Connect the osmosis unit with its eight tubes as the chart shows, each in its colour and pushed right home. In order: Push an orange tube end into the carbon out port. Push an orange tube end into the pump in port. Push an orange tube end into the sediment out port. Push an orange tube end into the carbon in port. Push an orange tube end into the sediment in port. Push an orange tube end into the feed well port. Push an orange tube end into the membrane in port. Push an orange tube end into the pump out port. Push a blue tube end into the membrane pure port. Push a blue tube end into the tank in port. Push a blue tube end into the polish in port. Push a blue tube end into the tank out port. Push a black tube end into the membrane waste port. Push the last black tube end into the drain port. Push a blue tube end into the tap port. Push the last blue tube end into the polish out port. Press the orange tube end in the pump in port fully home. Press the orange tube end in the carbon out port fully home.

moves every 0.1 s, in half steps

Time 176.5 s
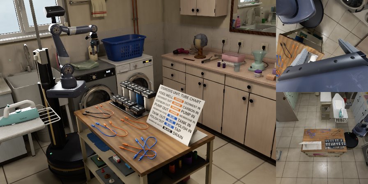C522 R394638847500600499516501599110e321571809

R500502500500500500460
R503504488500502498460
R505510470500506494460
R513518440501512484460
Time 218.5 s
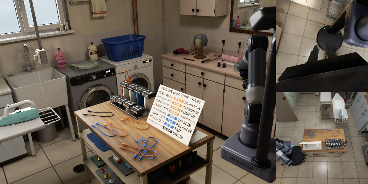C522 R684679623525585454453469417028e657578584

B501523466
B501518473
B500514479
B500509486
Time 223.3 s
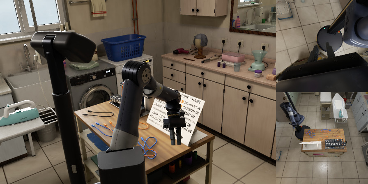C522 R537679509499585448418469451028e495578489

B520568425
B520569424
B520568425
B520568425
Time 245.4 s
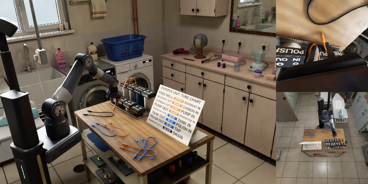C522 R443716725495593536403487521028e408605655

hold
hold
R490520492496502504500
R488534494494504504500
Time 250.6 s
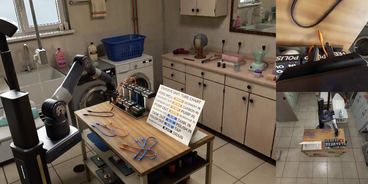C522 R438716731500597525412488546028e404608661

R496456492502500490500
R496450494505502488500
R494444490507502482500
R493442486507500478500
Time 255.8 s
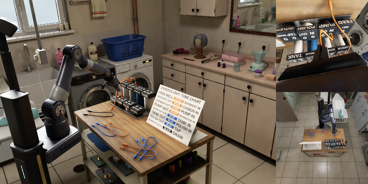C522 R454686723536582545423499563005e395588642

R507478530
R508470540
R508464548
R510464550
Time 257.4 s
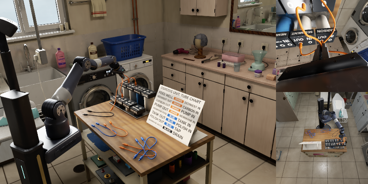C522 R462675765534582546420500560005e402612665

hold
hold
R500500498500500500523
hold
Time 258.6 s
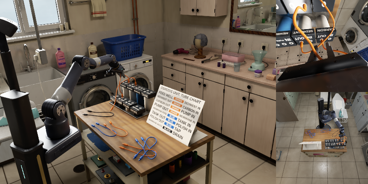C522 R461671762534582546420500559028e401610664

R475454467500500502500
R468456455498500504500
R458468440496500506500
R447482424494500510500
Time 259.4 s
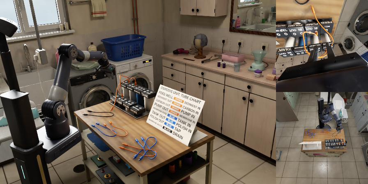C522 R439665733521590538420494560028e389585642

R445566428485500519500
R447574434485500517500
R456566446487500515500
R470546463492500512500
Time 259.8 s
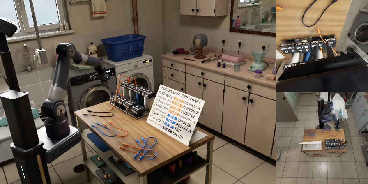C522 R428679720510595529421490561028e387583638

R483526477496500508500
hold
hold
hold
hold
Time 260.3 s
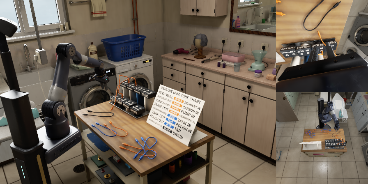C522 R427681718508596528421489561028e387583638

R504516504496500500500
R510536510492500502500
R517564521484498503500
R525584529480496505500
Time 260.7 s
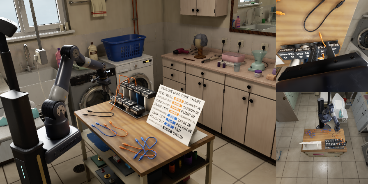C522 R430691721506598519421493561028e391588645

R527600533478496505500
R525600529478498503500
R519596523482498503500
R511580514488498503500
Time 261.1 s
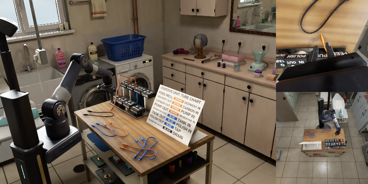C522 R435711727502600504420499560028e399606662

R506558506492498502500
R502534502
R500514500
R500504500
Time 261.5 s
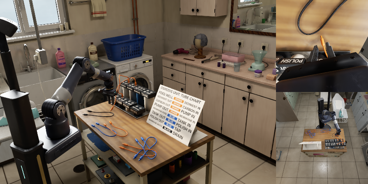C522 R435718728502600502419500559028e401613666

hold
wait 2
R500512498
R498524498
R498536498
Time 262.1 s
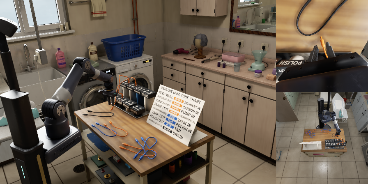C522 R435721728502600502419500559028e401614667

R498540500502500500500
R502536502
R504528504
R502520504
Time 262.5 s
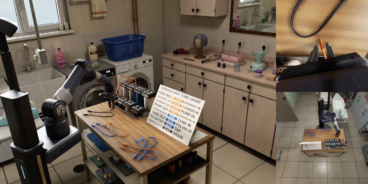C522 R435728729502600502419500559028e403618669

R500516500
R500508500
hold
hold
R500502498500500500472
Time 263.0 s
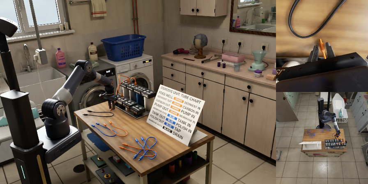C522 R435729729502600503419500559028e403619669

hold
hold
hold
hold
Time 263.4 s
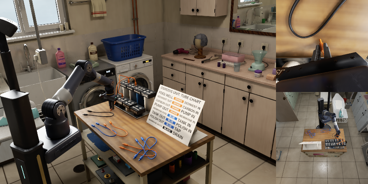C522 R436729729502600502419500559013e403619669

hold
hold
hold
hold
R500492498502500498500
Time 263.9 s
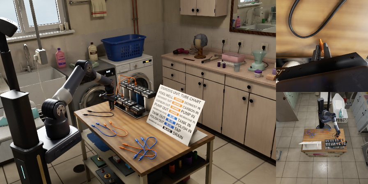C522 R436729729502600502419500559013e403619669

R498478498504502496500
R496450504508504492500
R495424514512506489500
R494404536519508481500
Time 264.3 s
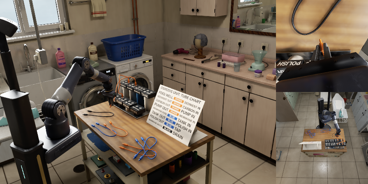C522 R435719730508599509421501561013e399611665

R496394554523510477500
R495392570525510473500
R499396582529510471500
R506404590529512471500
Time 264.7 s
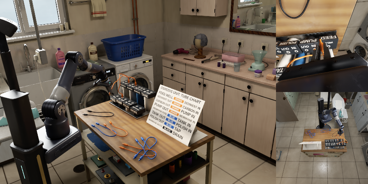C522 R434695745528592526427504568013e390601662

R520410597529512471500
R542430600529512471500
R564448599531512471500
R584474592533512469500
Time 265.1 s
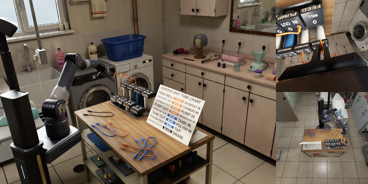C522 R441680765548579539433503574013e388608668

R597494582531510469500
R593510570525508475500
R576518551519506483500
R553520532510504488500
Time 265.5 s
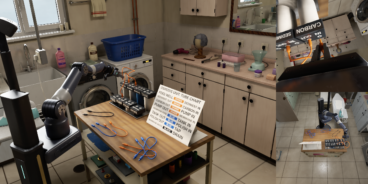C522 R462679783565558549440500580013e395627677

R527514515
R510508504
R504504500
hold
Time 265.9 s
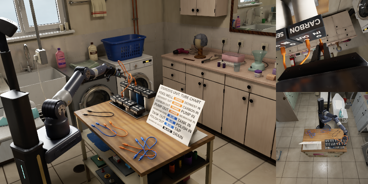C522 R466681786567555550440500580013e396634679

hold
hold
hold
R500502498502500500500
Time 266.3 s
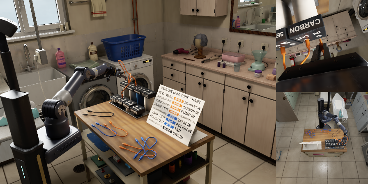C522 R466681786567555550440500580013e396634679

hold
R500500498500500500500
hold
hold
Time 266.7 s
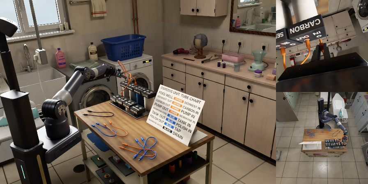C522 R466681785567555550440500580013e396633679

R502506500
R504512500
R504516500498500498500
R502516498
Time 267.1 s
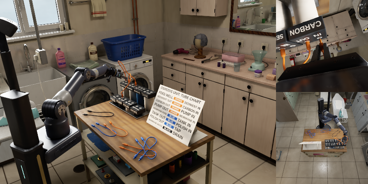C522 R466683786567555550440501580013e397635680

R500514498
R500510498
hold
hold
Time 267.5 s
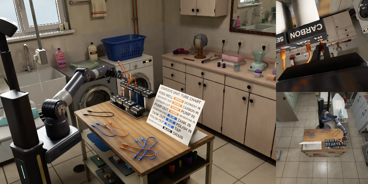C522 R466685786567555550440501580013e397636680

hold
R500516498
R500528498
R500536498
R500536498
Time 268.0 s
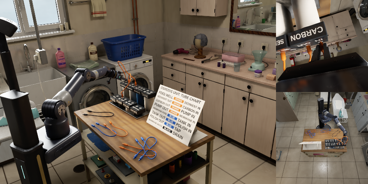C522 R466686786568554550440501580013e397637680

R500536498
R500526498
R500516498
R500506498
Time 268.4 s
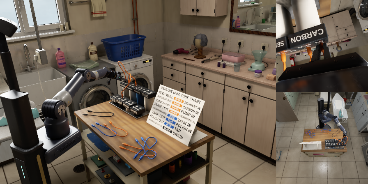C522 R466687786568554550440501580013e397637680

R500500498
R500494498
hold
hold
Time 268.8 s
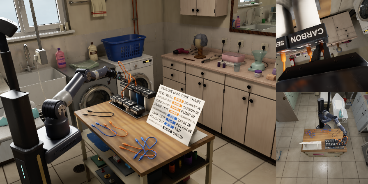C522 R466687786567555549440501580013e397638680

R500494498500500500515
hold
hold
hold
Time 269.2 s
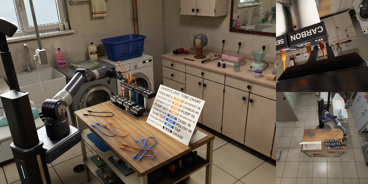C522 R467686786567555549440501580028e397637680

R494500496
R486496489
R469490475
R446486458502502502500
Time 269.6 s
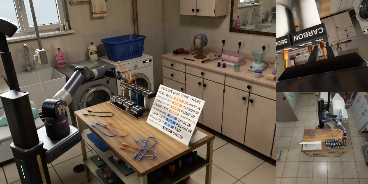C522 R464686784567555549440501580028e395631678

R426480443502506510500
R419484433503514520500
R417488422505522532500
R428498415506526542500
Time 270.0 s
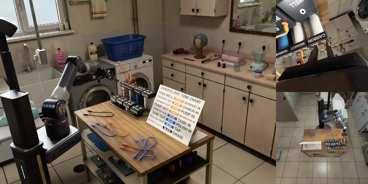C522 R446682769563563545448490585028e387610670

R442508405508530546500
R458516398506532548500
R472524395506530548500
R481528391508530548500
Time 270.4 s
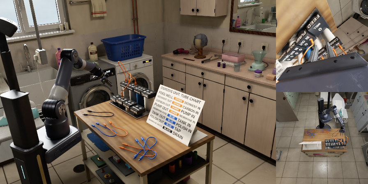C522 R436684748548580538475471592028e385595657

R487532389508532548500
R493534392508532548500
R497536390508530550500
R501536390508530550500
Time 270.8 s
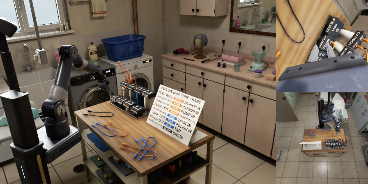C522 R433692724525590535509462592028e389587645

R503536390508532548500
R505536392508530546500
R504538394508530546500
R504540394508530546500
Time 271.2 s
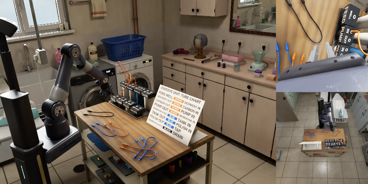C522 R433698703503593538540464585028e396584634

R505540392508530548500
R505540392508530548500
R505544392508530546500
R504548394508530546500
